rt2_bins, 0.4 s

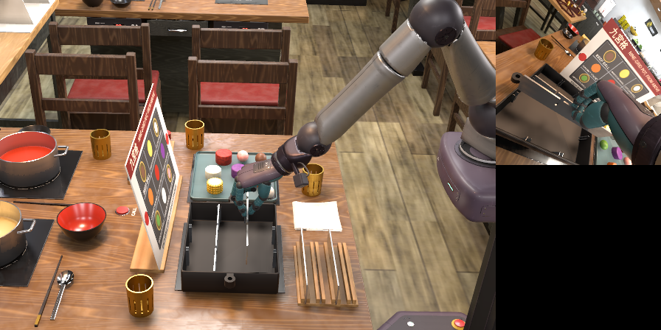R 614 89 143, 13 -8 -99, 99 0 13, 0, tips 15 40 124, 24 53 125, 6 53 125, -10 42 56, -22 42 51. Base. Camera 647 1340 1060, -2 -84 -54, -100 1 3

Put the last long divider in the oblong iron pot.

0 129 128 116 124 129 126 255 128 128 128 128 128 128 128 128 128 128 128 128 128 128 128 128 128 128
